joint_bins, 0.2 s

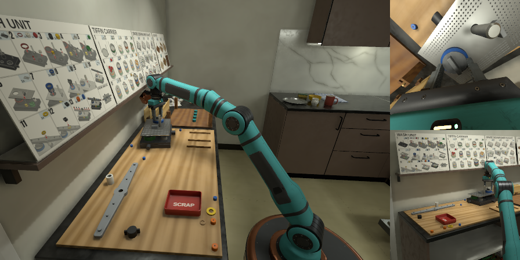R joints 35 36 47 0 97 -8, 826 -528 126, 0 0 -100, 45 89 0, 56. Camera 574 646 579, 1 -91 -42, -100 -2 2

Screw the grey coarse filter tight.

128 128 128 127 129 97 129
